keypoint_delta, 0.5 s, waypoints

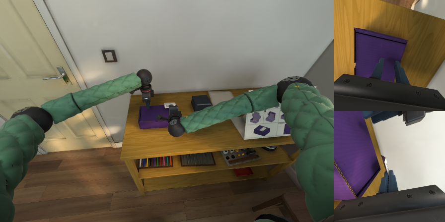R 28 524 605, -9 18 98, -1 -98 18, 0. L -125 543 645, 0 100 6, -9 -6 99, 30. Camera 1462, 0 68 73, 100 0 0

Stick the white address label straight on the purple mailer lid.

R427532472497504499497496501 L500499500500501495499501504
